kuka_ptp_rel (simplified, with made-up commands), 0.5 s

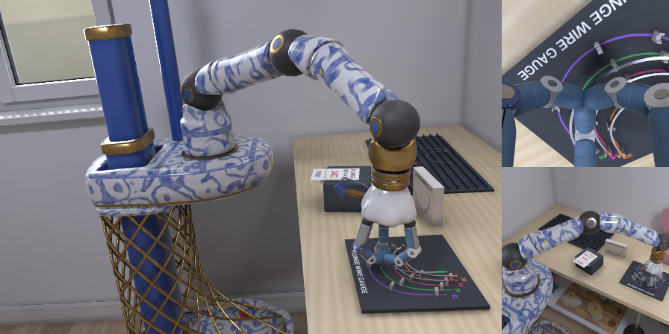R joints 37 68 -34 52 32 72 -88, 441 -475 39, -6 4 -100, 92 40 -4, 0, tips 0 -9 133, 6 4 133, -7 4 132. Torso joints 526. Base. Camera 308 -1174 480, -11 94 -33, 99 8 -10

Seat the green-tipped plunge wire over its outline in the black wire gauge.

PTP_REL {A1 -0.18, A2 1.77, A3 0.16, A4 -1.63, A5 -0.13, A6 -1.08, A7 0.69}
